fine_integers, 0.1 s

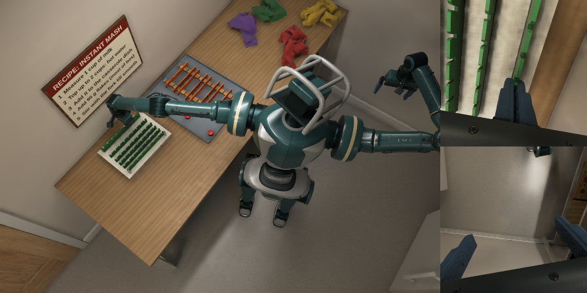R 313 -365 1161, 0 0 -100, 0 100 0, 110. L 16 795 862, -2 1 -100, 38 93 0, 3. Base. Camera -610 72 2379, 38 14 -91, 27 -96 -3
31298,-36452,116070,-1,31415,3,11000,1611,79494,86190,-5961,-30604,-55,310,0,0,0

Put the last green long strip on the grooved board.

31320,-36445,116084,0,31415,1,11000,1612,79492,85690,-5968,-30586,-60,10,-8,1,1
